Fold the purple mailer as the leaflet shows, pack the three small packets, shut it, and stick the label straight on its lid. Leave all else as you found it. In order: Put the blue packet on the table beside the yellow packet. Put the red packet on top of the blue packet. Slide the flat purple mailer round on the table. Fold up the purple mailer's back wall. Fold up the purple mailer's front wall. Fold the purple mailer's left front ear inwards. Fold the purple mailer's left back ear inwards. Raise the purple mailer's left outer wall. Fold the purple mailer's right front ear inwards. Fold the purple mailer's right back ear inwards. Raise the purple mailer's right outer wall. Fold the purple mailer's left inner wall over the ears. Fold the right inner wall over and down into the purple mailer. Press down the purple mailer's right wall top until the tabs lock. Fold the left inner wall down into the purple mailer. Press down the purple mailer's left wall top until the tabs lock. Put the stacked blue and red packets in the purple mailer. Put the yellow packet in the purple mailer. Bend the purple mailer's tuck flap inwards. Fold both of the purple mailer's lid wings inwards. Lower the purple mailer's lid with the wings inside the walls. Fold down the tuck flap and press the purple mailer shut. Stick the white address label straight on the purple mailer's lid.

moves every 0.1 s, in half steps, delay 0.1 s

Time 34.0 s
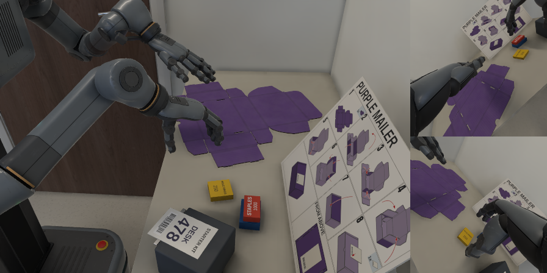C536 R491615399513599505593486534078t517499624i528594625m506594624r483594621e398603333 L479613463508600498404509526029t567402576i533361601m506352607r478358600e395609528

Lt491510513i498514512m500574517r505553522
Lt483516516i498522515m500604481r509596499
Lt476517512i498517511m500582446r507590457
Lt483512507i499511506m500536444r503552443
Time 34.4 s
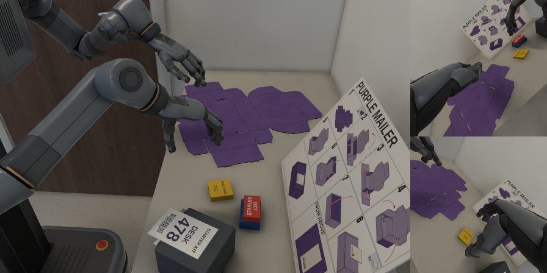C536 R491615400513599505593486534078t517499624i528594625m506594624r483594621e398603333 L479613463508600498404509526000t554409588i531376614m506424621r484412620e395609528

Lt489505500
Lt497504501i500502500m500500492r500501488
Lt498502501i500501500r500500494
Rt505503501i500503499m500501500 Lt499502501i500498499m500500499r500499496
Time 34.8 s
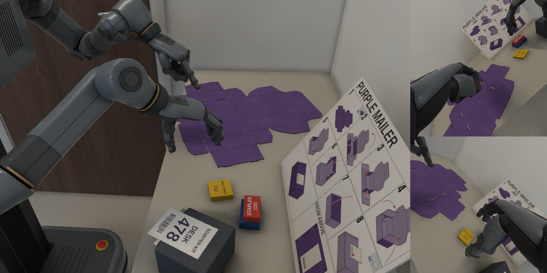C536 R491615400513599505593486534078t517499624i528594625m506594624r483594621e398603333 L479613463508600498404509526000t536421594i529391622m506460566r487463564e395609528

Rt532521500i501514496m500510500r500503500 Li500497498
Rt554547488i503529489m500529497r499515498 Li500496497
Rt552570468i504540478m500543489r497535488
Rt518579454i504533478m500544479r496541480 Li500496497
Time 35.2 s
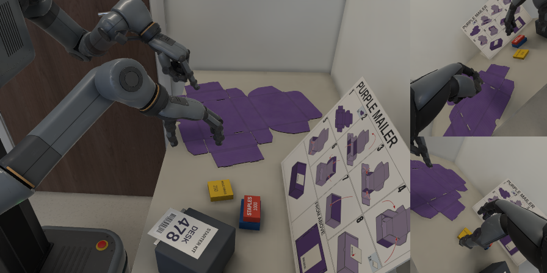C536 R491615400513599505593486534073t548518624i529608621m506606625r483599621e398603333 L479613463508600498404509526000t536423595i529393623m506460565r487462560e395609528

Rt488562461i502519484m500529481r497531480 Li500496497
Ri501507492m500513489 Li500496497
Rt487511495i500501498m500503498 Li500496497
Rt495498506i499493507m500481514r501492507 Li500496497
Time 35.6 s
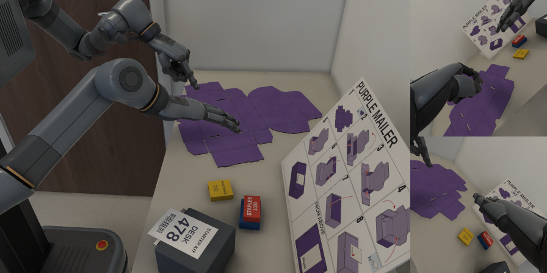C536 R491615400513599505593486534030t565599576i533641599m506650604r479641600e398603333 L479613463508600498404509526000t536423595i529393623m506460565r487462560e395609528

Rt493489513i498486513m500425519r505450522 Li500496497
Rt485483516i497474519m500395483r508406500 Li500497497
Rt478481514i498480514m500417446r507410458
Rt483487507m500462446r504447443 Li500502500
